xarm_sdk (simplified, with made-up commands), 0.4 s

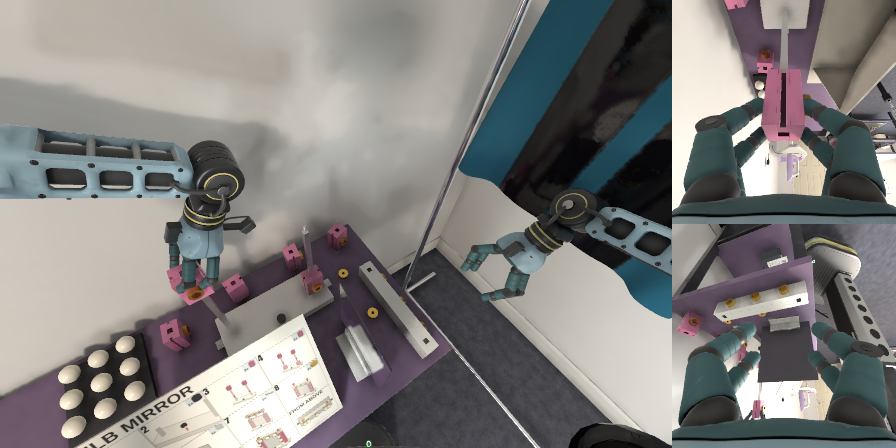R 402 -330 979, -14 49 -86, -97 -26 1, 57, tips 18 -37 131, 19 37 131, -19 36 131, -19 -36 131. L 388 249 1082, -24 44 -87, -87 -48 -1, 34, tips 19 24 130, 19 -26 131, -19 -25 131, -19 25 130. Base. Head -2 52. Camera 128 -4 1546, 61 -2 -79, -4 -100 0
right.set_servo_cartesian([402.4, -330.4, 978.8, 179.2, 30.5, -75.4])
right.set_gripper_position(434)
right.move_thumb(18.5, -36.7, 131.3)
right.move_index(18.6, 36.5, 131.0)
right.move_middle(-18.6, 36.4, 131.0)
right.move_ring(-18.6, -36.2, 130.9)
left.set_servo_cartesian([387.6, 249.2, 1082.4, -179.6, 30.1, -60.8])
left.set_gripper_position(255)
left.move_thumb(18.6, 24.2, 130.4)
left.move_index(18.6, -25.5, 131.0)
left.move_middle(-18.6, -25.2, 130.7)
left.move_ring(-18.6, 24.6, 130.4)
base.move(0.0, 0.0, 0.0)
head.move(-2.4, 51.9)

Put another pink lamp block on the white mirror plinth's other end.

right.set_servo_cartesian([402.9, -330.3, 978.6, 179.2, 30.4, -75.4])
right.set_gripper_position(435)
right.move_index(18.6, 36.7, 131.0)
right.move_middle(-18.6, 36.2, 131.1)
right.move_ring(-18.6, -36.4, 130.9)
left.set_servo_cartesian([387.6, 249.7, 991.9, -179.5, 30.1, -60.8])
left.set_gripper_position(140)
left.move_thumb(18.6, 5.0, 124.3)
left.move_index(18.6, 7.2, 116.6)
left.move_middle(-18.6, 6.5, 117.2)
left.move_ring(-18.6, -5.7, 117.0)
base.move(-0.1, 0.1, 0.0)
